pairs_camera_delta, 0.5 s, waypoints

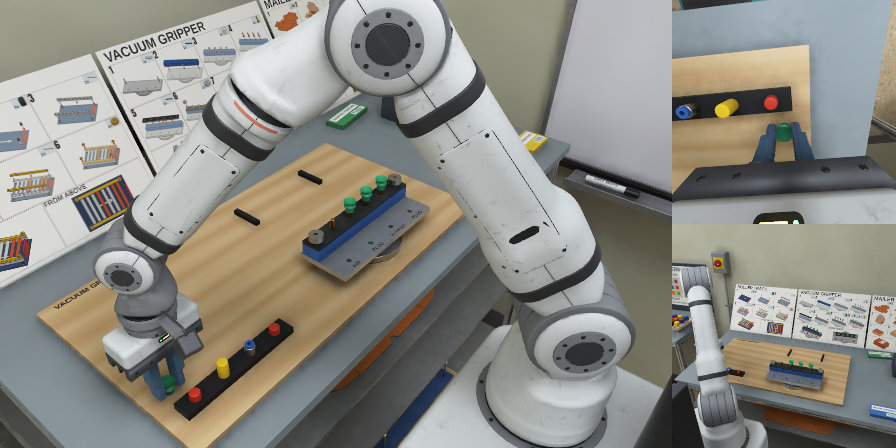R -225 212 796, 0 80 61, -63 47 -62, 21. Base. Camera 680, 1 -80 -60

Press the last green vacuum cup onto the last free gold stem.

position x=+17 y=-32 z=+4 grip=-21 | base forward=+0 left=+0 turn_left=+0.0
